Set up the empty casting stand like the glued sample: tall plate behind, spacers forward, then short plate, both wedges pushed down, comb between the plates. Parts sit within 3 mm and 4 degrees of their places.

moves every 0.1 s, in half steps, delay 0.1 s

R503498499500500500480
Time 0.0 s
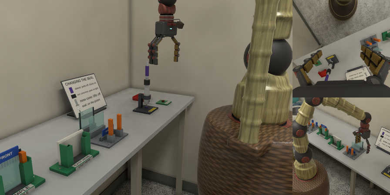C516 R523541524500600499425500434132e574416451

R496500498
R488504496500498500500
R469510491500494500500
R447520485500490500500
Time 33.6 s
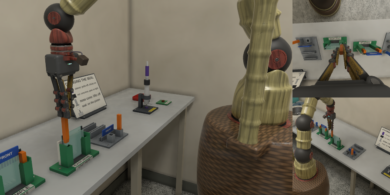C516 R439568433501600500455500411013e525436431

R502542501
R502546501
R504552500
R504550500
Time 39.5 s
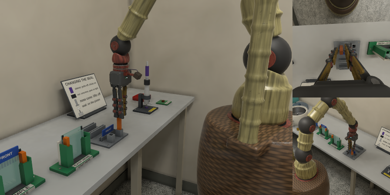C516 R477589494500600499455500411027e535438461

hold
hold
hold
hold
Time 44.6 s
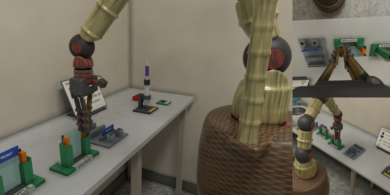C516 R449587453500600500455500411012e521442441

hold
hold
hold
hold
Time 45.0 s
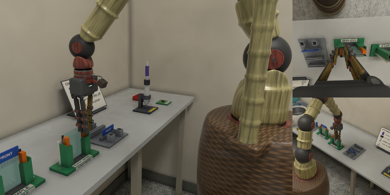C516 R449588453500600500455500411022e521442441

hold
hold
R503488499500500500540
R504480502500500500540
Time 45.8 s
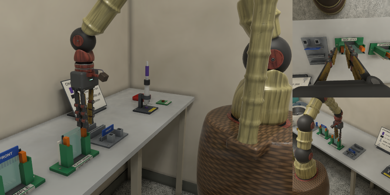C516 R450582455500600499456499410034e524439441

R530490571502494501540
R534494584502494501540
R539498593502494501537
R540504596504494502500
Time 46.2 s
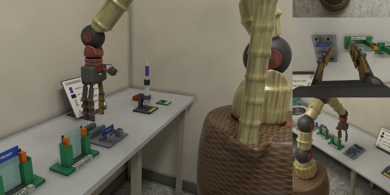C516 R455580470499600500459499409069e528437447

R539520588504492502500
R532536579504492502500
R524552559504494502500
R518558540504496502500
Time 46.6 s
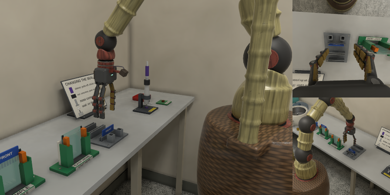C516 R462586487497600501464500407092e530439456

R512552521502496501500
R506538510
R504522504501498503500
R505510503
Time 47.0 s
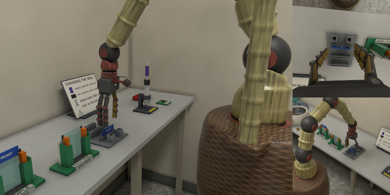C516 R464596492497600501466500406092e526445461

R504502502
hold
hold
hold
hold
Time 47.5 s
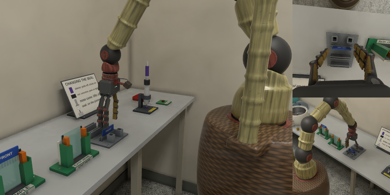C516 R464597492496600501466500406092e526446461

R503504499
R503510499
R503522499501500498500
R501526498
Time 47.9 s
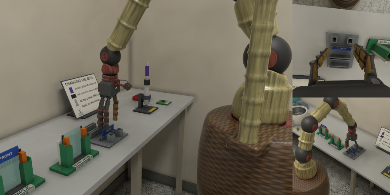C516 R464599492496600501466500406092e525446462

R501524498
R501514498
R503504499
hold
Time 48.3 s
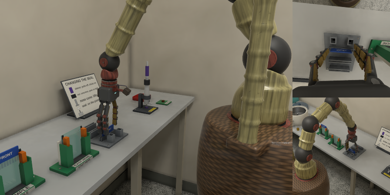C516 R464604492497600502467501406092e522450462

hold
R502496501500500500483
hold
hold
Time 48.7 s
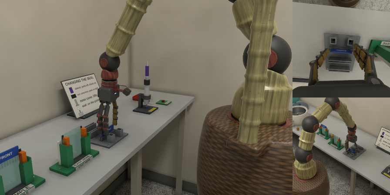C516 R464604492497600502467501406091e522450463

hold
hold
hold
hold
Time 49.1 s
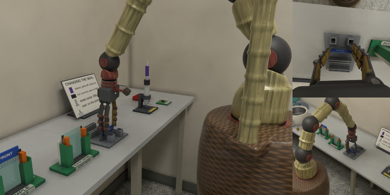C516 R464604492497600502467501406079e522450463

R503496499500500500494
hold
hold
hold
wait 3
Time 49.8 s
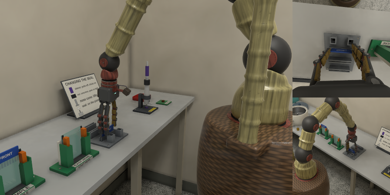C516 R464604492497600502466501406078e522450462

R504488500
R504476500
R503454499
R502434496
R497416487498500499500
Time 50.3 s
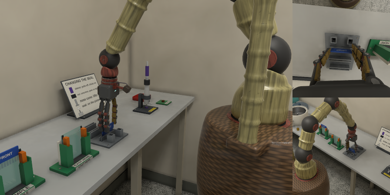C516 R464600492497600502467501406078e524447461

R494408477
R484408461499500497500
R476416445
R467436428499500497500
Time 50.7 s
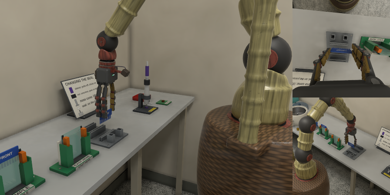C516 R462582487497600502467501406078e531438456

R461452416
R459472408496500498500
R457482407496500498500
R456490404
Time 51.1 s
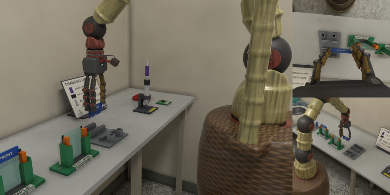C516 R454572471499600502467501406078e531434447

R458496405
R464498415498498499500
R470500429
R479506452497500501500
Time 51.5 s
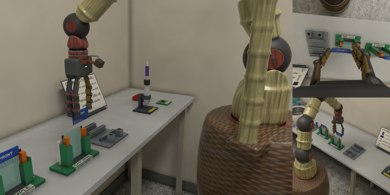C516 R445572452501600501467501406078e526436439

R487510471
R497510487
R499504493
R502500496
